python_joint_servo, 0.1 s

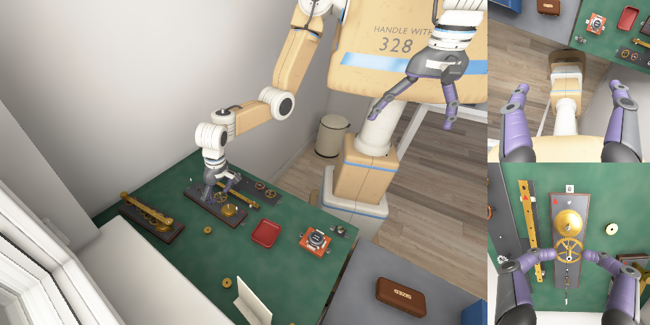R joints 22 11 34 72 -33 -97 18, 386 -472 896, -1 0 -100, 94 -35 0, 36, tips 0 -26 130, 0 26 130. L joints 118 -14 -93 91 -79 27 -73, 283 -29 1191, 0 0 -100, 0 -100 0, 126, tips 0 75 146, 0 -74 147. Torso joints 671. Base. Camera 822 -237 1448, -73 -25 -64, -31 95 -2
right.servo_j([0.391, 0.193, 0.588, 1.249, -0.576, -1.698, 0.320])
right.gripper.move(0.036)
right.move_thumb(0.000, -0.026, 0.130)
right.move_index(0.000, 0.026, 0.130)
left.servo_j([2.058, -0.249, -1.629, 1.585, -1.376, 0.465, -1.275])
left.gripper.move(0.126)
left.move_thumb(0.000, 0.075, 0.146)
left.move_index(0.000, -0.074, 0.147)
torso.move(0.671)
base.move(0.000, 0.000, 0.000)

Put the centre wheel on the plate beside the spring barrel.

right.servo_j([0.386, 0.190, 0.589, 1.254, -0.577, -1.696, 0.321])
right.gripper.move(0.033)
right.move_thumb(0.000, -0.025, 0.130)
right.move_index(0.000, 0.025, 0.129)
